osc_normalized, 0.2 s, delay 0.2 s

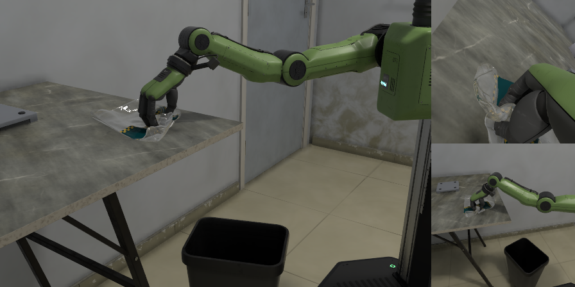R 748 61 913, 5 -5 -100, 89 45 2, 0, tips 16 43 121, 21 57 124, 4 55 124, -12 55 121. Camera 805 1205 1291, -16 -92 -35, -99 17 0

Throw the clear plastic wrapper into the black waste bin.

[-0.003, -0.002, 0.036, 0.012, -0.009, -0.001, 1.00, 0.001, 0.009, -0.002, -0.002, -0.006, 0.000, -0.001, -0.007, 0.001, 0.000, -0.006, 0.000]
